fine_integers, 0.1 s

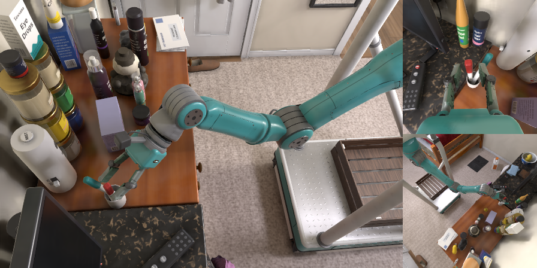R 1124 282 1100, 70 47 -54, 58 -81 4, 38. Camera 986 561 1757, -9 -52 -85, -100 8 5
112373,28186,110046,-24183,-8042,-13382,3848

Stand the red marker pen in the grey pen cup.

111990,27916,110330,-24188,-8048,-13369,3849
